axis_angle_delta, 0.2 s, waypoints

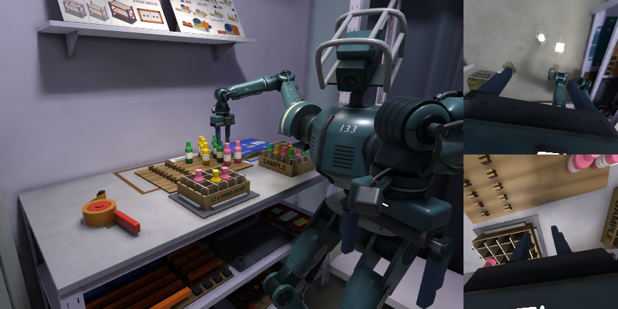R 225 -540 186, -1 2 -100, -97 -25 0, 42. L 426 406 239, 0 0 -100, 0 -100 0, 110. Base. Camera 774 610 512, -44 -85 -29, -89 46 0

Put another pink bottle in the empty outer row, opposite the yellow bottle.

right position: -5.4 -8.3 -0.7; rotation: -0.19 0.91 0.38 0.9
left position: 0.0 0.0 0.0
base: 0.0 0.0 0.0
